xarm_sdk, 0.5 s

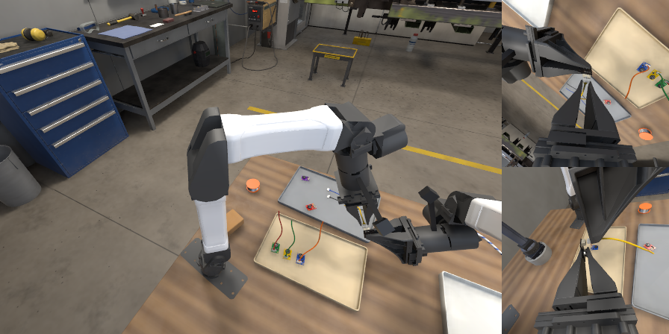R 286 1 172, -51 78 -35, 85 53 -6, 7. L 293 27 194, 21 -32 -93, -50 78 -38, 11. Camera -95 50 649, 57 43 -70, 61 -80 0
right.set_servo_cartesian([285.8, 1.5, 171.7, -170.2, -69.0, 112.8])
right.set_gripper_position(82)
left.set_servo_cartesian([292.6, 26.8, 193.9, -157.8, 0.2, -147.0])
left.set_gripper_position(122)

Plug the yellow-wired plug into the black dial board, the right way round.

right.set_servo_cartesian([286.3, 2.2, 171.5, -170.1, -68.9, 112.7])
right.set_gripper_position(0)
left.set_servo_cartesian([294.1, 25.3, 194.6, -157.3, 0.3, -146.9])
left.set_gripper_position(8)
